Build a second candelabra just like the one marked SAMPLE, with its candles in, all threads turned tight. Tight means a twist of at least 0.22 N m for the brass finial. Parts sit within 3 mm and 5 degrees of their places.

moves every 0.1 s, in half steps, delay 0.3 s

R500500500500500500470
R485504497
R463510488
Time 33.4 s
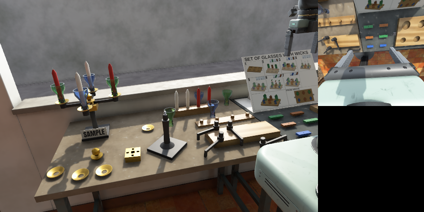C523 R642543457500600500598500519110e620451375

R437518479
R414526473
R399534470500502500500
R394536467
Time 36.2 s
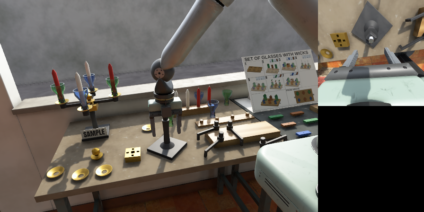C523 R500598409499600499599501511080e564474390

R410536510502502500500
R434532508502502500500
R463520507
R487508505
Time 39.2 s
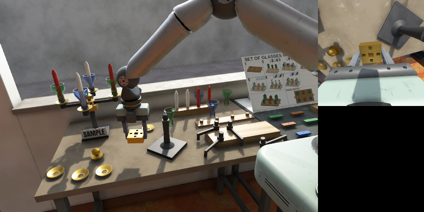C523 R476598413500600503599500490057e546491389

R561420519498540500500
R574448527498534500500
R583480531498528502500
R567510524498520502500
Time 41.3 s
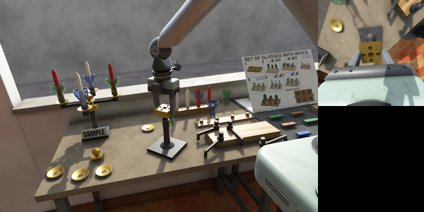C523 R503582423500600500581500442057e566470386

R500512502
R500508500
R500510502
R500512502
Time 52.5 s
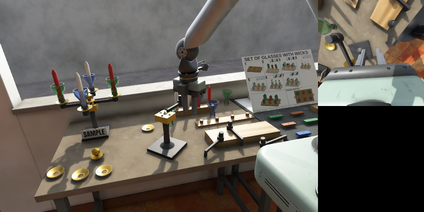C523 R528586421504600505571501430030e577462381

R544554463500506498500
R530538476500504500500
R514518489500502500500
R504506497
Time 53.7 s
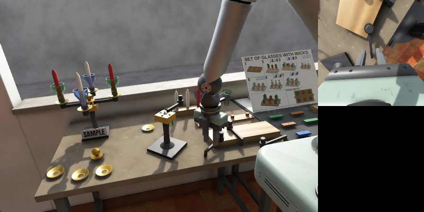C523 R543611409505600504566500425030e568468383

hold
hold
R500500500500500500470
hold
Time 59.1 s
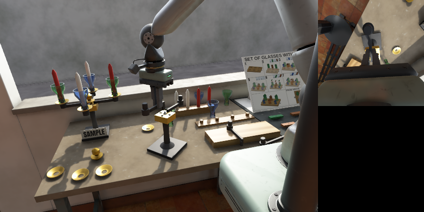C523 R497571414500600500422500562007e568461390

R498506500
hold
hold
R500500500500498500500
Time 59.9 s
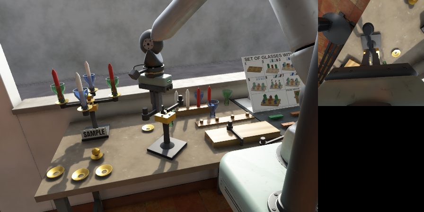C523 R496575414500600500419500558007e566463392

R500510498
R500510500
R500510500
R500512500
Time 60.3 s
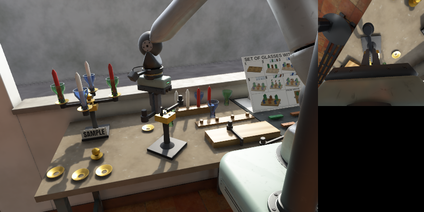C523 R495577413500600500418500558007e565464393

R500512500
R500512500
R500510500
R500510500
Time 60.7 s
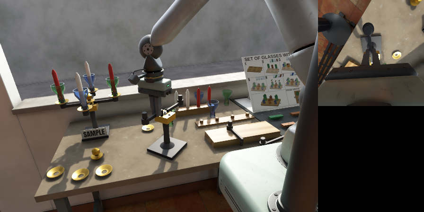C523 R495579413500600500418500558007e564465394

R500512500
R500512500
R500508500
R500506500
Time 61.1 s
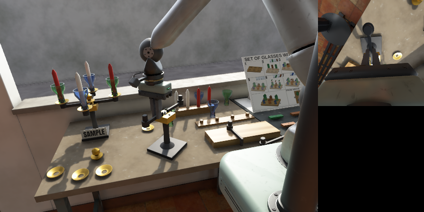C523 R495581413500600500418500558007e563466395

hold
hold
R500500500
hold
hold
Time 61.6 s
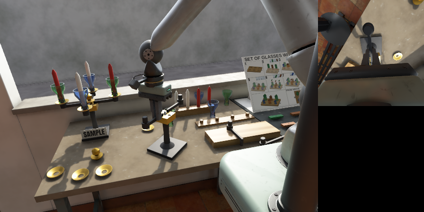C523 R495582413500600500418500558007e563466395

hold
hold
hold
R502500500500500500523
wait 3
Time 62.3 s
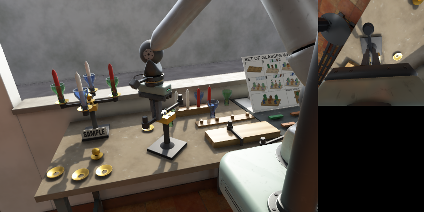C523 R495582413500600500418500558007e563466395

R500486500
R500460500500502500500
R508448501502516500500
R520458500502536500500
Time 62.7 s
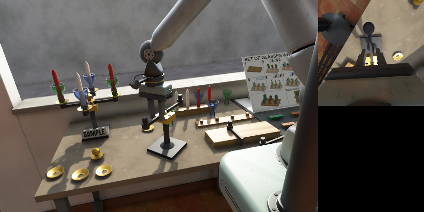C523 R496582413500600500418500558030e563466395

R533478502502556500500
R543498504502570498500
R552512505502576498500
R556520506502576498500
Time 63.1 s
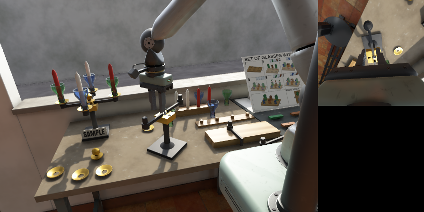C523 R498573413500600501427499568030e567461389

R562524507501576496500
R567528508499576496500
R575530509499576496500
R583530511499578496500
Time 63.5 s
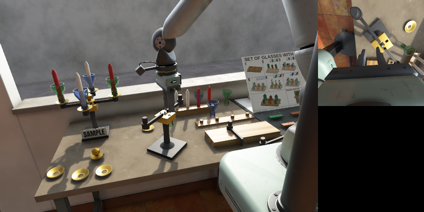C523 R509575414502600502474499597030e570458383

R587530510499576496500
R596530513499576494500
R602530514497576494500
R604528513495576497500
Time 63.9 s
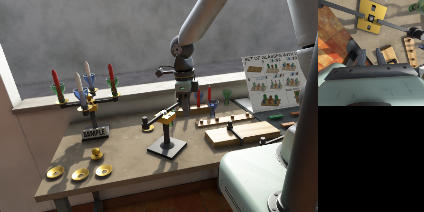C523 R525582416505600499533499595030e572457381

R606528511496576499500
R605528509495578497500
R603526507495576497500
R599526506496576499500
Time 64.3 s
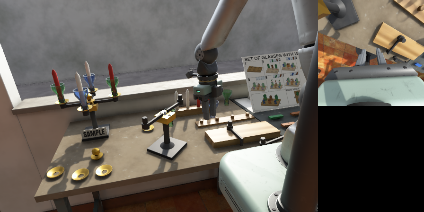C523 R547588419506600493579499561030e576456382

R594524503496576499500
R589524500496576501500
R583524497498576500500
R579522496496576501500
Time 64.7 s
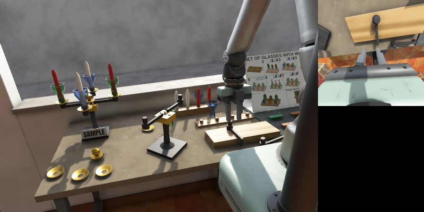C523 R570594421501599487600500505030e583457386

R574522494496576503500
R574522493498576502500
R568520492498574502500
R564520492498574502500
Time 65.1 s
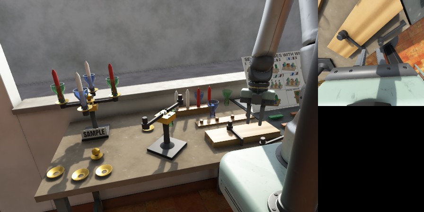C523 R588599420492599486586500449030e591459391

R554520494498562502500
R537518493500546502500
R522512496500528500500
R510504498500512500500
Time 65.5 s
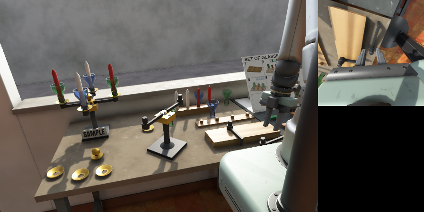C523 R604604419483598492544500410030e602461395

hold
hold
hold
hold
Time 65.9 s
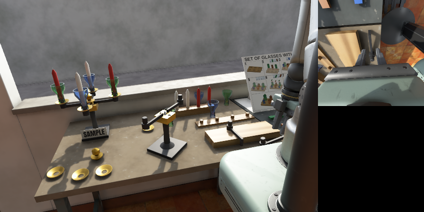C523 R610607418481598496521500402030e607463396

R500520500
R500540500
R500546500
R500538500
R500522500
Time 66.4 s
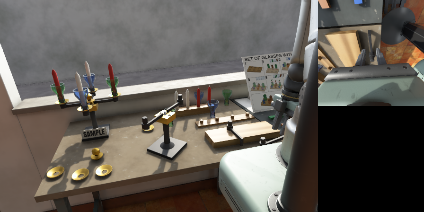C523 R609608418481598496521500402030e608464397

R500508500
hold
hold
R500500500500502500470
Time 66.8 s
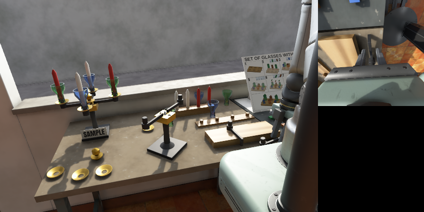C523 R609616418481598496521500402030e615470403

hold
hold
hold
R500494500
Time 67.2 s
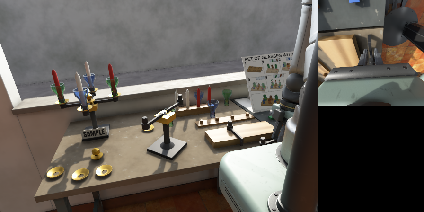C523 R609617418481598496520500402007e615470404

R500468500
R498440500500498500500
R484416501498488500500
R466408502496474501500
R439420501492456501500
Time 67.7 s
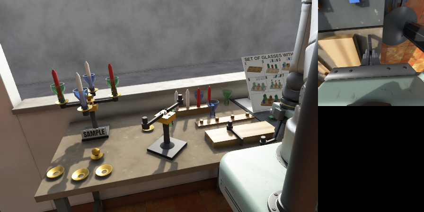C523 R609614418481598496520500402007e612468401

R415438501490438502500
R401454502492428501500
R394464499494426503500
R394470497495426505500
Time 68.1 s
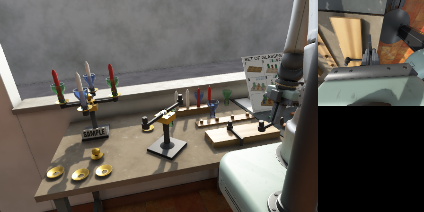C523 R602595418482598490539498408007e597457386

R392472498493428507500
R391472496493428507500
R391472496495428507500
R391470496495428505500
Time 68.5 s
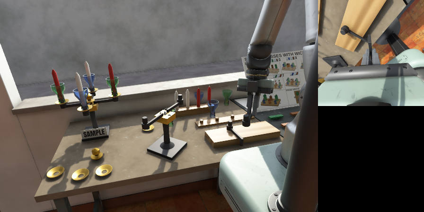C523 R579587418490597477582495443007e588455381

R391470496492428503500
R391472496491428504500
R393472495492428503500
R394474497492428501500
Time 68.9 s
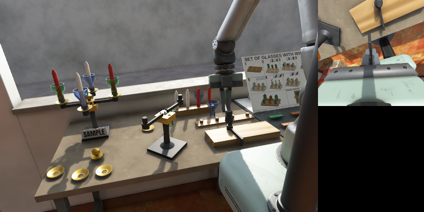C523 R555580417502595470600497496007e580455381

R398476496493430497500
R410484498495438497500e451528531
R424494498495448497500
R451510501498466498500
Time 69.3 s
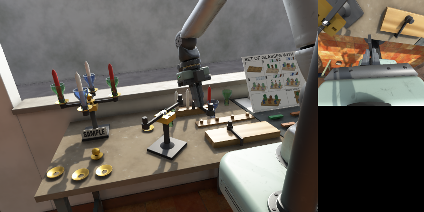C523 R531574416518594469587500550007e570459386

R472520501500480500500
R490514500500492500500
hold
R500500500
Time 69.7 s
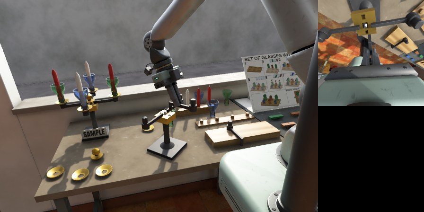C523 R515573415531592476561500579007e560465392

hold
hold
R504502497500502500500
R507502493500506500500
R507502493500508500500
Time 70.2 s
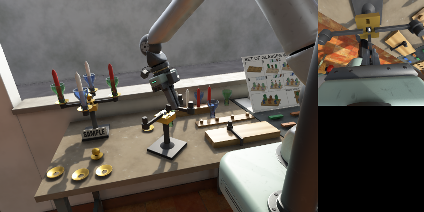C523 R513574415532592477558500581007e558467393

R503506495
R502510498
R500510498
R500510500
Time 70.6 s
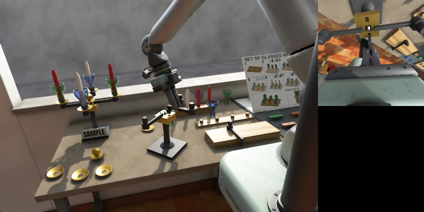C523 R514575414531592477561500579007e559466393

R500512500
R500512500
R500510500
R500510500
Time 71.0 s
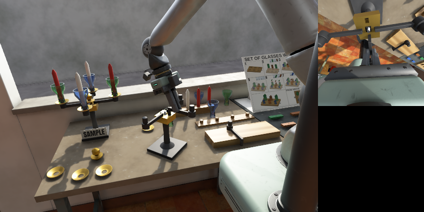C523 R514577414531592476561500579007e558467394

R500512500
R500512500
R500512500
R500510500
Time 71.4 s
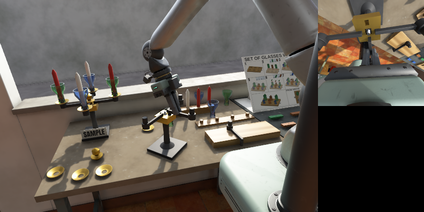C523 R514580414531592476561500579007e557468395

hold
R500500500
hold
hold
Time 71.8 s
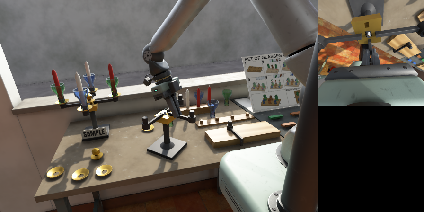C523 R514582414531592476561500579007e556469396

hold
hold
hold
R500500500500500500523
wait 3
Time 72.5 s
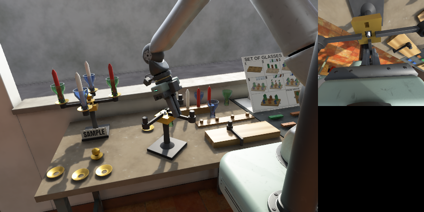C523 R514582414531592476561500579009e556469396

R500486500
R502458502
R511442504500504502500
R526444507501510504500
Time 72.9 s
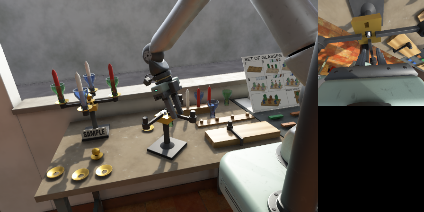C523 R514581414531592476561500579030e556469396

R545468514501518508500
R567504522506528513500
R580538528511536516500
R584558527518540519500
